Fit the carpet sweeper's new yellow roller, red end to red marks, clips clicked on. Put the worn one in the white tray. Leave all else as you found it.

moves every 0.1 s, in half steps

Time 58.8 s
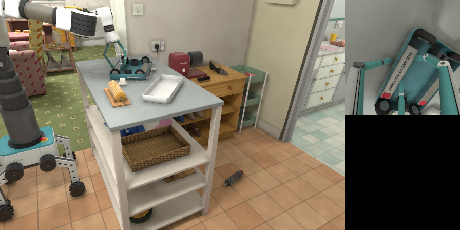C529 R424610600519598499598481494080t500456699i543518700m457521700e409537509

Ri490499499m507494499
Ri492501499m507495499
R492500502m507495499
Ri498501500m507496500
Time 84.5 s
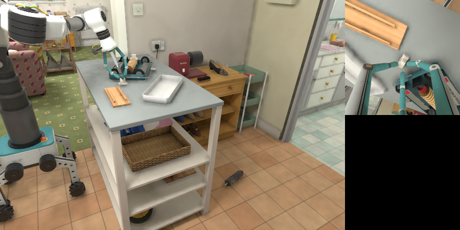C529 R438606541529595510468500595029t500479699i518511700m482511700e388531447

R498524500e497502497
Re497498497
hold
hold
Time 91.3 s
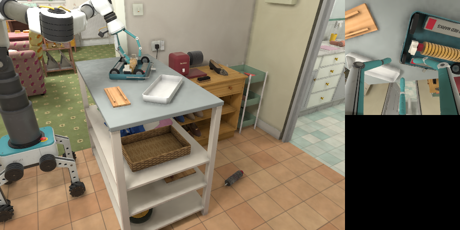C529 R452586557543590501533483593074t500456699i537522699m463521699e400533468

R563482442532554478500e470498441
R563484442534554480500m499500500
R563484442534554480500
R563482442536552479500
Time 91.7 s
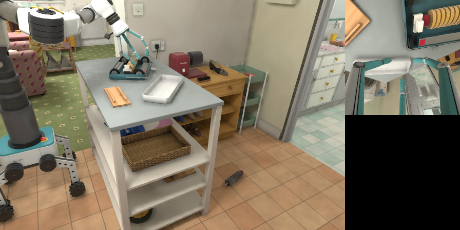C529 R464583547554584502557461573074t500456700i538522699m462522699e396533459

R562482440536552479500
R563482442539550481500
R563482444541550480500
R563482442541550480500
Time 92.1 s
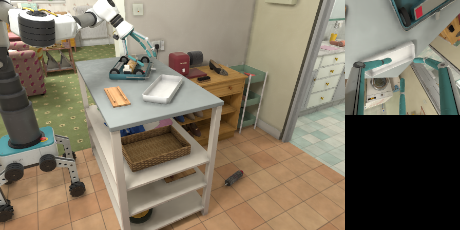C529 R476580537564577502569441542074t500456700i538522699m462521699e391534453

R561482445541548480500
R551484453535540484500
R531490472
R512494489509510496500
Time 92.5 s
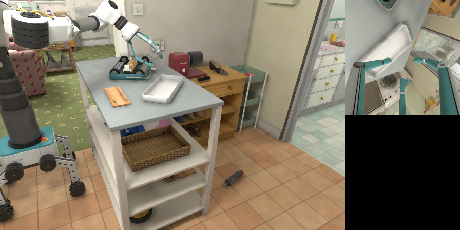C529 R485578528571570501570429511074t500456700i538522699m462521699e388535449

hold
hold
R496498501
R496496501
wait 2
Re501498496
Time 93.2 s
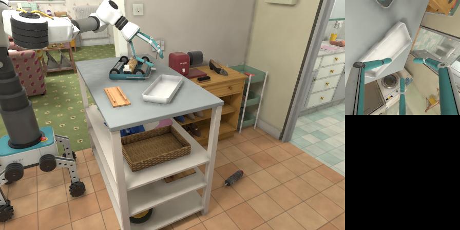C529 R486577528572570501569429510074t500456700i538522699m462521699e388535449

hold
Re503508495
hold
R496494501e503520497
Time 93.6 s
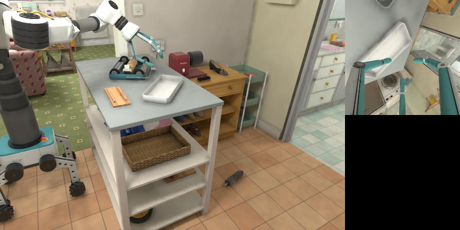C529 R486578528572570501569429510074t500456700i538522699m462521699e389535449

Re503522497
Re505528497
Re506526499
Re508528498
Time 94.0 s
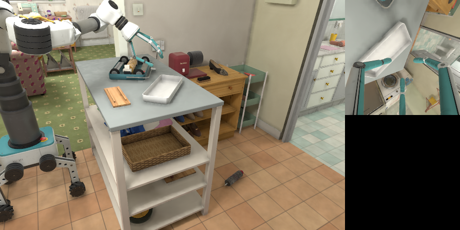C529 R486577528572570501569429510074t500456700i538522699m462521699e390539448

Re508530498
R498494500e510532498
Re510534500
Re510536500
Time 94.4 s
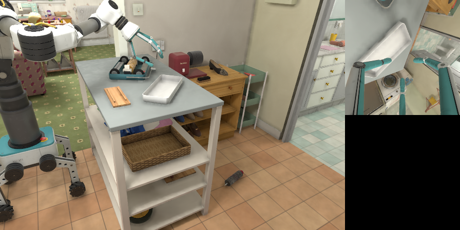C529 R486577528572570501569429510074t500456700i538522699m462521699e391545449

Re510536500
Re512536499
Re515538501
Re515542501
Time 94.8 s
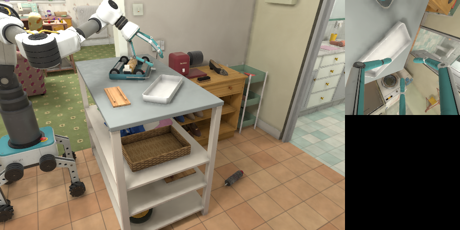C529 R486577528572570501569429510074t500456700i538522699m462521699e394551449

Re515542503
R496494501e515540503
Re515538505
Re515536503
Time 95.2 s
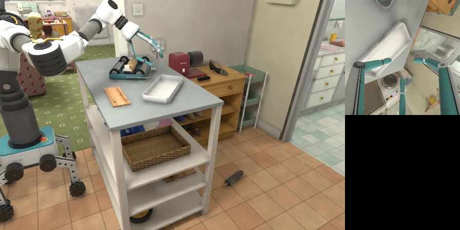C529 R486577528572570501569428510074t500456700i538522699m462521699e397558450

Re517538504
Re520542506
Re522546507
Re523548509
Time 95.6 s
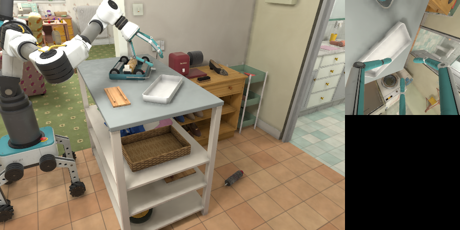C529 R486577528572570501569429510074t500456700i538522699m462521699e400565451

Re523544509
Re523544511
R496498501e523542511
Re524544513
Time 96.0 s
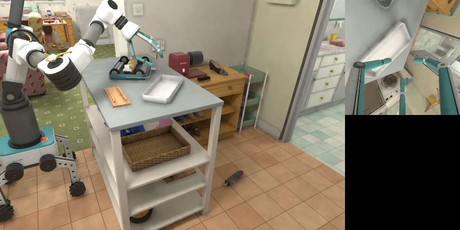C529 R486577528572570501569428510074t500456700i538522699m462521699e405572454

Re524540513
Re524540513
Re526538513
Re529544518
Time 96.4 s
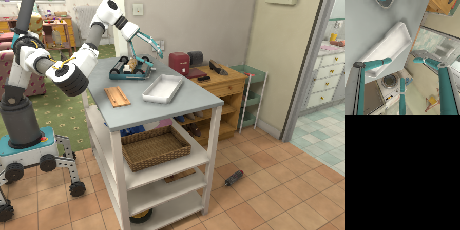C529 R486577528572570501569428510074t500456700i538522699m462521699e409578456

R499498502e529542518
Re529540518
R498498500e526536516
Re522532513
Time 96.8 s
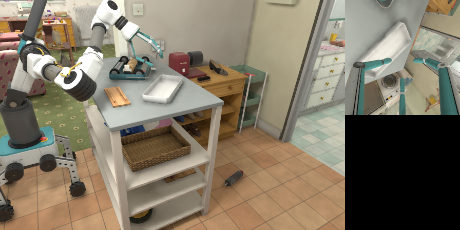C529 R486577528572570501569428510074t500456700i538522699m462521699e415585460

Re517526510
R496496501e512520507
Re510518506
hold
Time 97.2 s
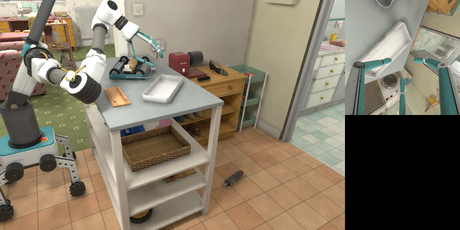C529 R486577528572570501569428510074t500456700i538522699m462521699e418588462

R497500503e504512501
hold
hold
R498498500
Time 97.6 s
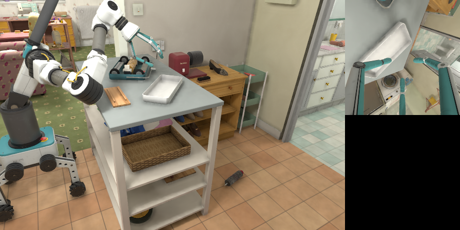C529 R486578528572570501569429510074t500456700i538522699m462521699e419589463

hold
hold
hold
B500499501
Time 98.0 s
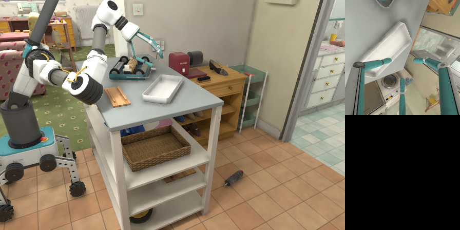C529 R486578528572570501569428510074t500456700i538522699m462521699e419589463

B499495502
B497490503
B496484505
B495479507
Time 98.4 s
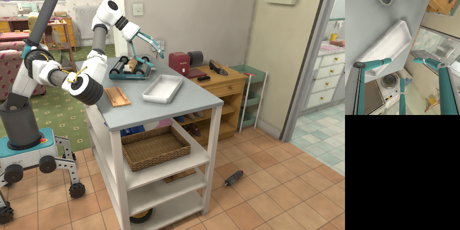C529 R487577526572570502569428511074t500456700i538522699m462521699e420589460

B494475508
B492471510
B491467511
B490463513
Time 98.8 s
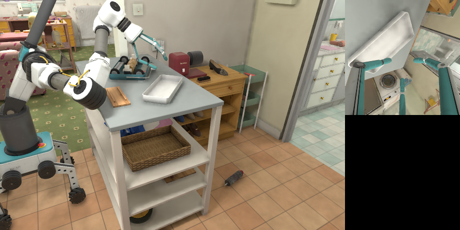C529 R491578518572570504569429513074t500456700i538522699m462521699e425590451

B490459514
B489454515
B488451516
B487447518
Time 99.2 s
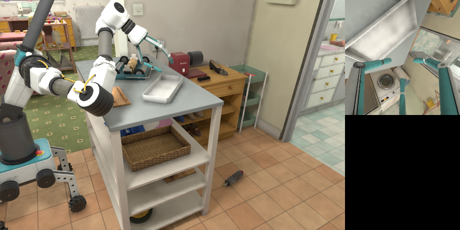C529 R497578508571570507568429516074t500456700i538522699m462521699e435590438

B486444519
B485441520
B485439520
B485436521
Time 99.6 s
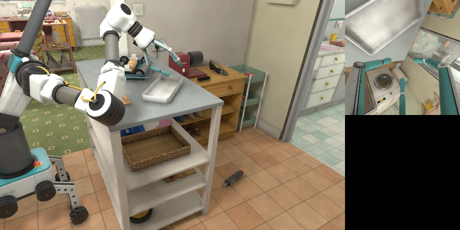C529 R506578495571570512567429520074t500456700i538522699m462521699e448590422

B484434522
B483432523
B483430523
B483429524
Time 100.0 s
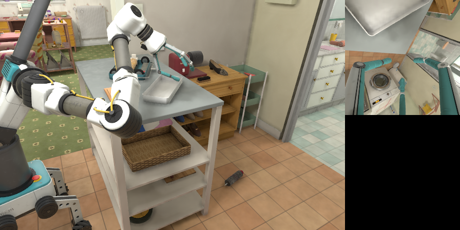C529 R517578481570570517565428525074t500456700i538522699m462521699e464590405

B483428524
B483427524
B483427524
B482427525
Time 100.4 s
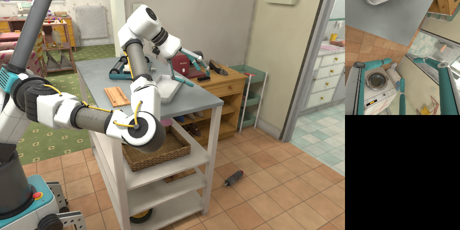C529 R531578468568570522563429529074t500456700i538522699m462521699e483590387

B482427525
B483428524
B483429524
B483430524
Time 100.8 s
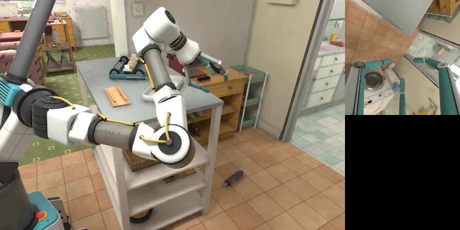C529 R544578455567570527561429534074t500456700i538522699m462521699e502590372

B483431523
B484433522
B484435521
B485437521
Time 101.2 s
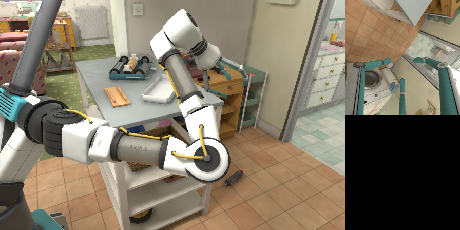C529 R558578444565570531559429538074t500456700i538522699m462521699e522589358

B485440520
B486443519
B487447518
B488450517
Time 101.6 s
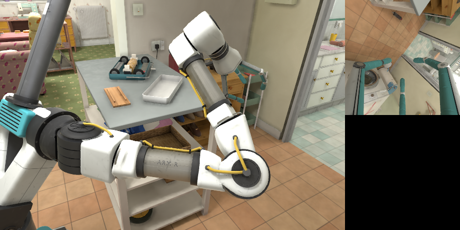C529 R569578436563570535556429541074t500456700i538522699m462521699e539589348

B488453516
B489457515
B490461513
B491465511
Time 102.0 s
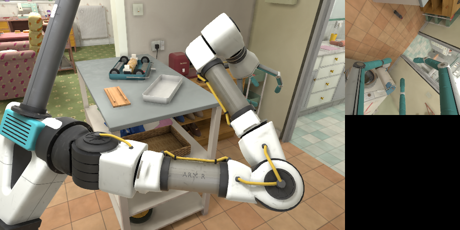C529 R579578430561570537555429544074t500456700i538522699m462521699e553589341

B492469510
B494474509
B495479508
B496483506
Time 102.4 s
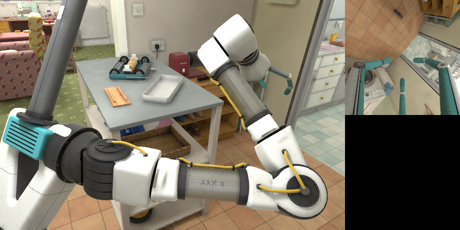C529 R584578427560570539553429545074t500456700i538522699m462521699e561589337

B496487504
B498492502
hold
hold
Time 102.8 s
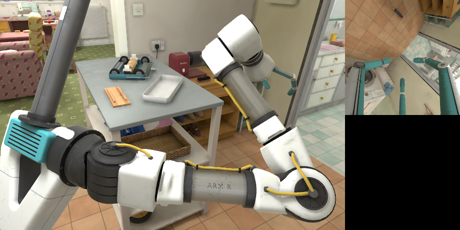C529 R586578426560570539553429545074t500456700i538522699m462521699e564589335

hold
hold
hold
hold
